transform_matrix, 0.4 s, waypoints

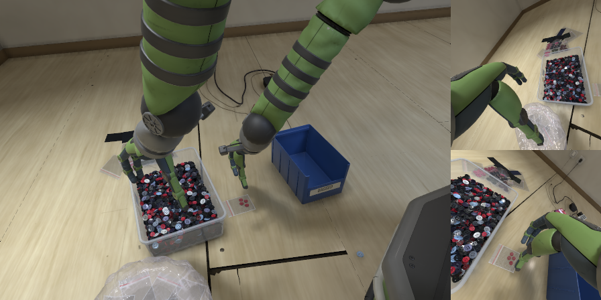R 715 -45 118, -4 3 -100, 83 -56 -5, 44, tips 15 11 146, 23 70 144, 6 71 144. L 699 239 315, 0 0 -100, -100 0 0, 118, tips 15 27 141, 23 -110 144, 6 -110 144. Camera 313 472 738, 52 -59 -62, -78 -63 -6
right matrix: 0.560 0.827 -0.044 0.715 0.828 -0.559 0.032 -0.045 0.002 -0.055 -0.998 0.118; gripper: 0.044; thumb: 0.015 0.011 0.146; index: 0.023 0.070 0.144; middle: 0.006 0.071 0.144
left matrix: 0.001 -1.000 -0.002 0.699 -1.000 -0.001 0.000 0.239 0.000 0.002 -1.000 0.315; gripper: 0.118; thumb: 0.015 0.027 0.141; index: 0.023 -0.110 0.144; middle: 0.006 -0.110 0.144

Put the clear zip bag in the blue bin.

right matrix: 0.560 0.827 -0.045 0.731 0.828 -0.559 0.032 -0.024 0.001 -0.055 -0.998 0.045; thumb: 0.015 0.010 0.146; middle: 0.006 0.070 0.144
left matrix: 0.001 -1.000 -0.001 0.699 -1.000 -0.001 0.001 0.239 -0.001 0.001 -1.000 0.315
